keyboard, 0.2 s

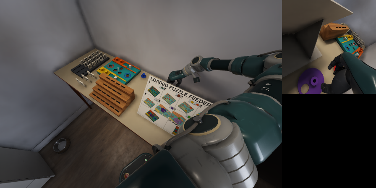R 221 565 470, 0 100 1, -99 0 13, 27, tips 15 18 125, 15 75 125, 6 44 74, -10 40 66, -21 39 59. Base. Head -34 54. Camera 691, 0 82 58, 100 0 0

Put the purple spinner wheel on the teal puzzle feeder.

> d3 f23 s1
